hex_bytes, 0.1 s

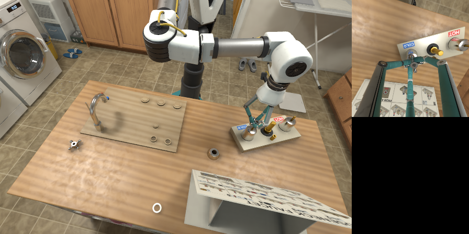R 342 563 396, 7 100 0, 87 -6 -48, 12, tips 0 -4 198, 16 9 199, -13 7 198. Base. Camera 698, 4 81 59, 100 -5 0

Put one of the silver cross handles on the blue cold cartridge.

80081180F800800800FFF800800800800800800800800800800800800
